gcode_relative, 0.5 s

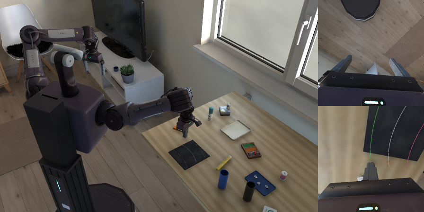R 388 -447 787, 0 0 -100, -95 30 0, 0. L 481 174 1015, 0 0 -100, 0 100 0, 110. Base. Camera -782 -814 1976, 71 32 -62, 40 -92 -1

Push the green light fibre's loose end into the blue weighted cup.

T1 G91 G1 X-11.2 Y-10.7 Z87.5 A11.8 B-3.6 C-0.4 S0.5
T2 G91 G1 X-0.4 Y0.2 Z0.2
